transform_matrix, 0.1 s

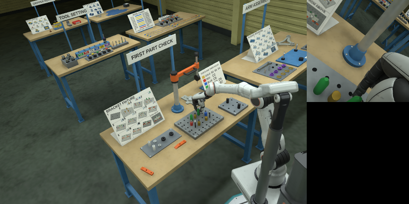R 695 179 76, 0 1 -100, 92 39 0, 5, tips 22 48 177, 22 85 178, 9 64 89, -14 61 80, -31 60 72. Base. Camera -630 732 1211, 81 -13 -57, -25 -96 -14
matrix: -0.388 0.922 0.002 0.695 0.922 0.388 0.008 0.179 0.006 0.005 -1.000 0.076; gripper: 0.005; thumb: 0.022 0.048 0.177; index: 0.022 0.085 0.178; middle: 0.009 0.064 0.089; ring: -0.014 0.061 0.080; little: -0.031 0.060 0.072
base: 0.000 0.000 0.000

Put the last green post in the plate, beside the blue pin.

matrix: -0.388 0.922 0.003 0.695 0.922 0.388 0.008 0.179 0.006 0.005 -1.000 0.071; gripper: 0.000; thumb: 0.023 0.068 0.171; index: 0.025 0.067 0.172; ring: -0.014 0.060 0.080
